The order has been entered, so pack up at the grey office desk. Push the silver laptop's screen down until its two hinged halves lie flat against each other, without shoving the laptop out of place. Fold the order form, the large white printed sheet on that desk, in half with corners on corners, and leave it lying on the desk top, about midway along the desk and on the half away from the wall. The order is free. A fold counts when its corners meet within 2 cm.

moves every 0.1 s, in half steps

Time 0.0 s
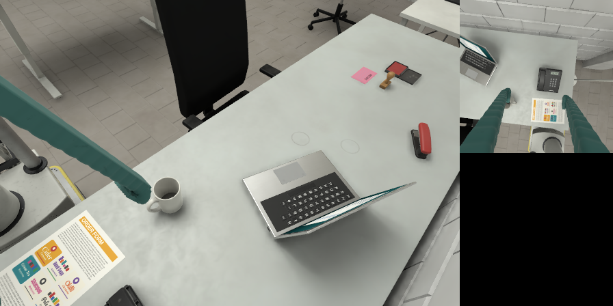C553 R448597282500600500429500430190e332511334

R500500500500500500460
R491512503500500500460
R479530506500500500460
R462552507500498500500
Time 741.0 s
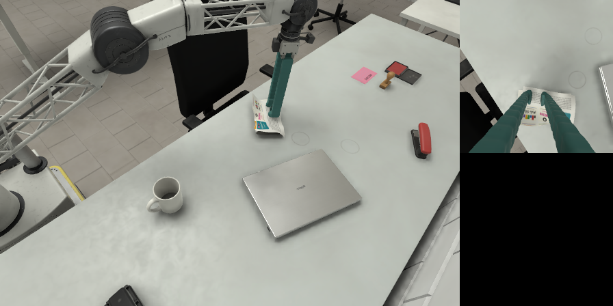C553 R553692456500600500507500400033e433593409

hold
R500510500
hold
R499510503
R497510503
R496510506
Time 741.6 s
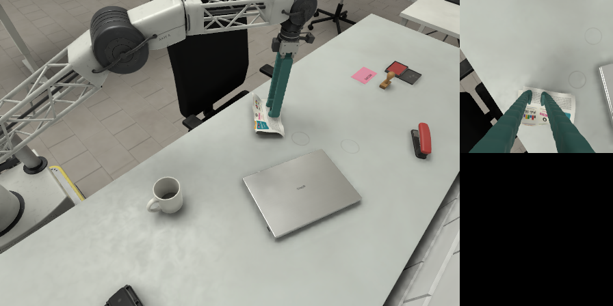C553 R552692456500600500507500400033e433593409

R495510508
R495510510
R496510508
R496510508
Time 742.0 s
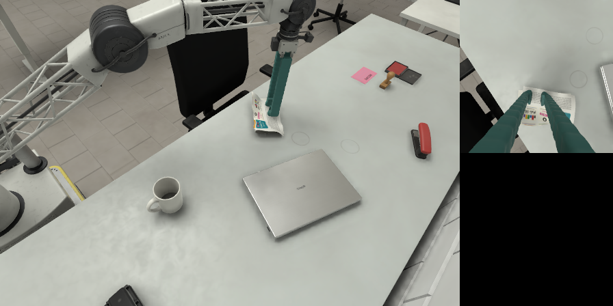C553 R552692458500600500507500400033e433593410

R496510508
R495510510
R495510508
hold
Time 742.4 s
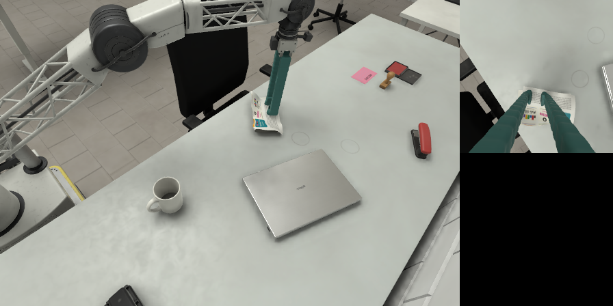C553 R551692459500600500507500400033e432593410

hold
R499510503
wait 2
R499502503
R499494503
R499486503
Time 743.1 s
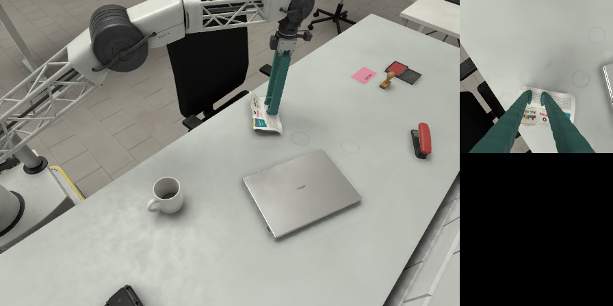C553 R551692460500600500507500400033e433593411

R500480500499500498507
R499478496499498496500
R498476494501498496515
R497476492502498493500
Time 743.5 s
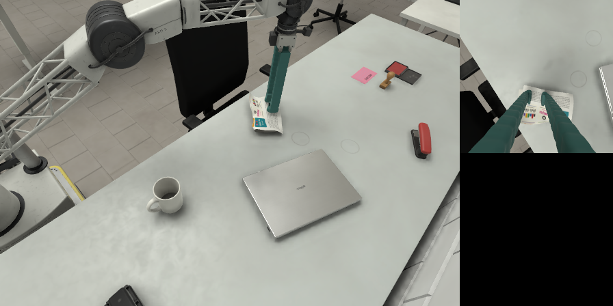C553 R551688459501600500508500400039e430590410

R499478492502498493516
R497476492500496494500
R499480492500498494513
R497486492500498494500
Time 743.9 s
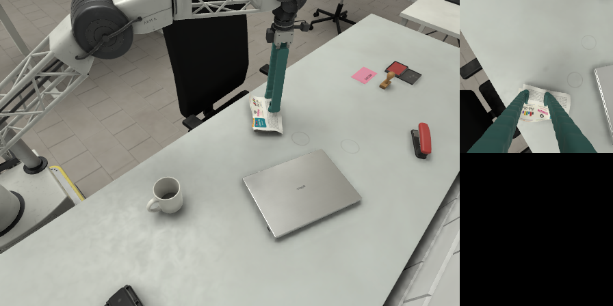C553 R551684458506600500510500400060e425581408

R497490492501498496521
R498498494
R499496492501500497520
R497496492
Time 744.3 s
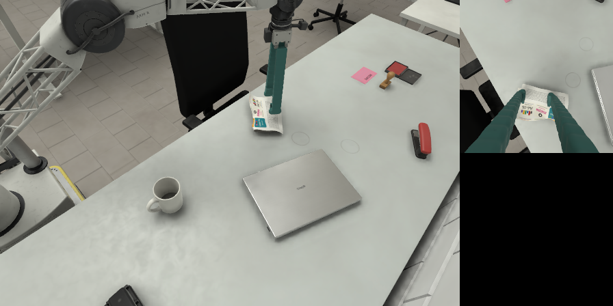C553 R550683456508600501510500401086e423577406

R497496492501500496520
R497498492
R497496492501500496520
R499496492
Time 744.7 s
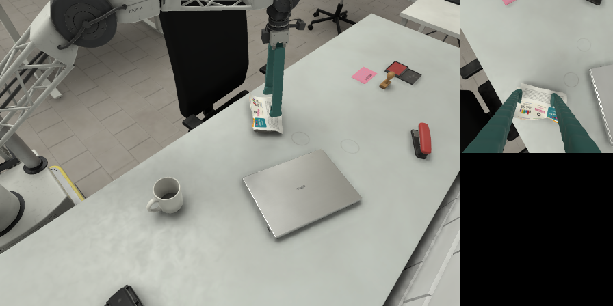C553 R550682455511599501510500401111e420573405

R497496492501498497521
R499498492
R497498492499500498519
R498498494499500496500
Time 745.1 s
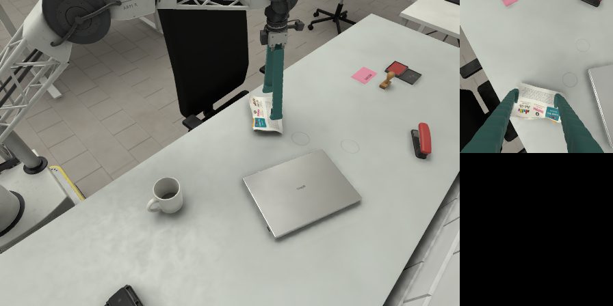C553 R550682453512599501511500401137e418570404

R498498494501500496500
hold
hold
hold
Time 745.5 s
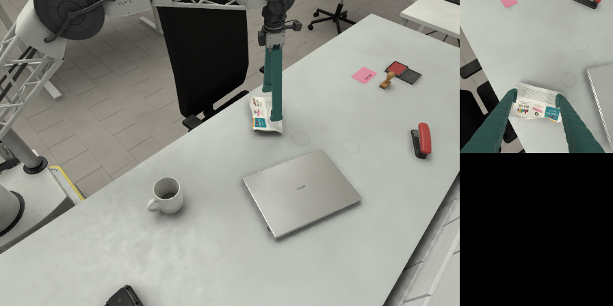C553 R549682453514599502511500401145e416567403

hold
R501504504499500504506
R501508508498500507512
R502512510499500509500
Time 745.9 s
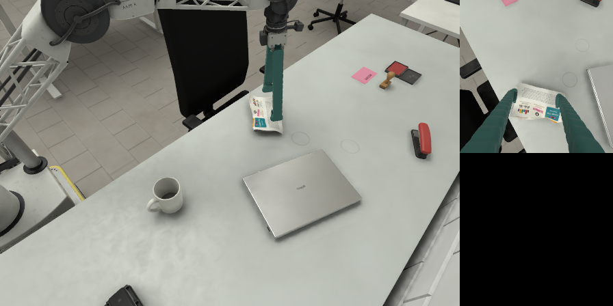C553 R550683453511599501511500401145e419571404

R502508510498500507517
R503510509498502507500
R502514512499502509500
R500516506501500508500
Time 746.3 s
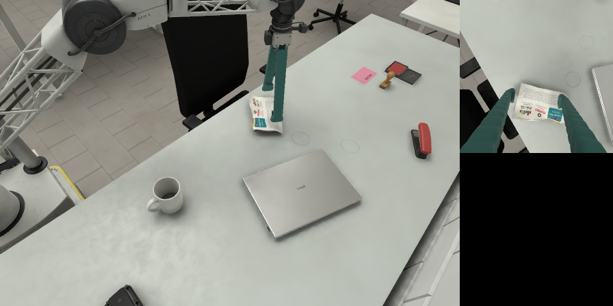C553 R550685456506600500510499401162e425580407

R501524502501500508500
R497524499498500507500
R500528500498500507500
R497528499
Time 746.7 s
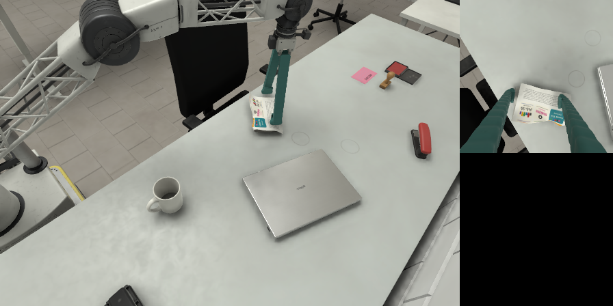C553 R550690456501600500510499401162e430588408

R499524498501500502500
R497512499
hold
hold
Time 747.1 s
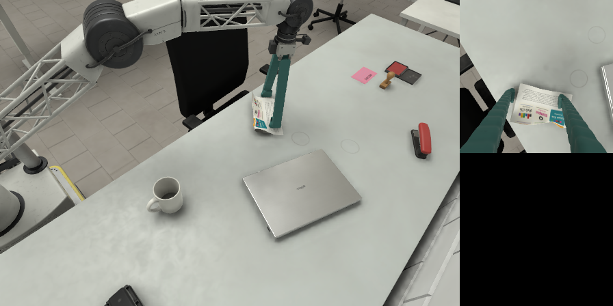C553 R550694456500600500510500401162e431589408

hold
hold
R500500500
R500504500
R500506500
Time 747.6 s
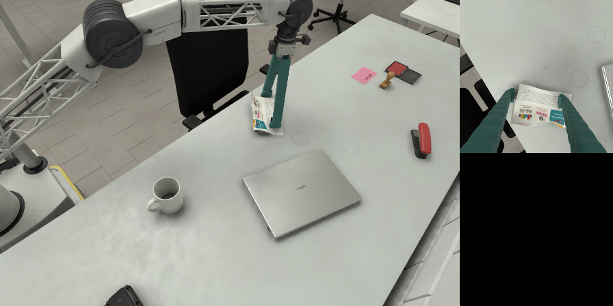C553 R550694456500600500510500401162e431589408

R500508500
hold
R500506500
hold
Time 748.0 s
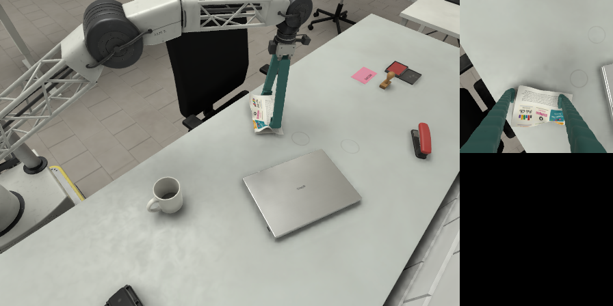C553 R550695456500600499510499401162e431589409

hold
hold
hold
R500508500
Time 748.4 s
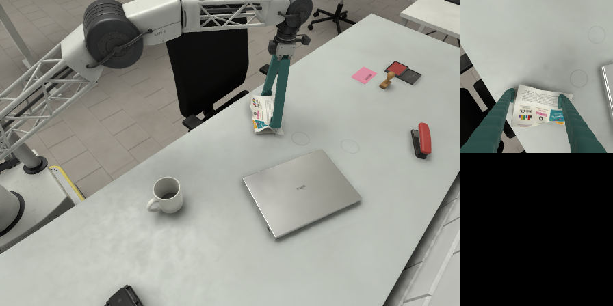C553 R550695456500600499510499401162e431589409

hold
hold
hold
hold
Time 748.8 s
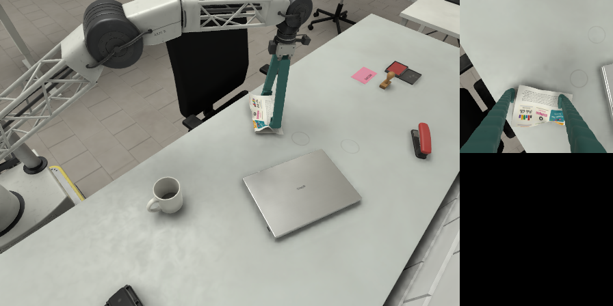C553 R550695456500600499510499401162e431589409

hold
hold
hold
hold
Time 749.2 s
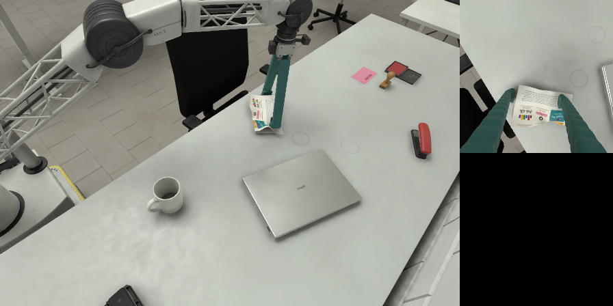C553 R550695456500600499510499401162e431589409

hold
hold
hold
hold
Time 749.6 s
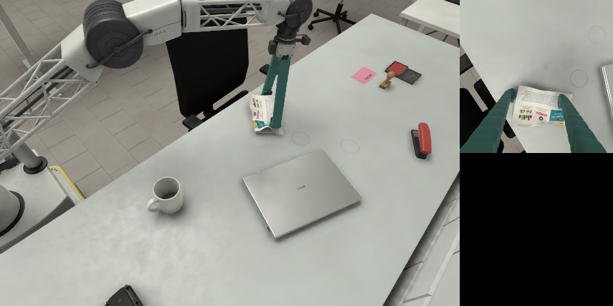C553 R550695456500600499510499401162e431589409

hold
hold
R500506500502500499495
hold
